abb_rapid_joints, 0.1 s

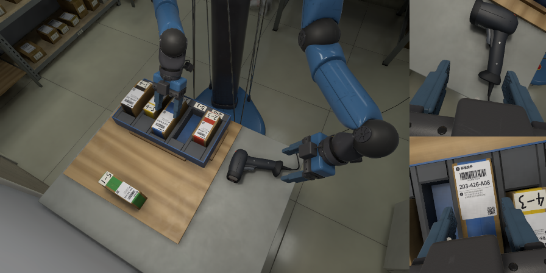R joints -20 -14 119 -16 -85 38, 423 -156 940, 41 -14 -90, -33 -95 0, 61. L joints 13 29 72 30 -108 -98, 588 226 986, -2 -50 -87, -100 4 0, 70. Torso joints 788. Base. Camera 848 59 1604, -45 -10 -89, -15 99 -4
T_ROB_R: MoveAbsJ [-20.0,-13.6,119.1,-16.1,-85.0,37.5], vmax, fine, tool0;
T_ROB_R: g_MoveTo 60.6;
T_ROB_L: MoveAbsJ [13.3,29.2,72.2,30.2,-107.8,-97.7], vmax, fine, tool0;
T_ROB_L: g_MoveTo 70.0;
Set_torso [788.3];
Set_base [0.0,0.0,0.0];

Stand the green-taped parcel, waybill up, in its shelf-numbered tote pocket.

T_ROB_R: MoveAbsJ [-11.4,-8.2,118.1,-9.8,-85.6,19.9], vmax, fine, tool0;
T_ROB_R: g_MoveTo 65.6;
T_ROB_L: MoveAbsJ [13.2,29.3,71.9,30.2,-107.6,-97.8], vmax, fine, tool0;
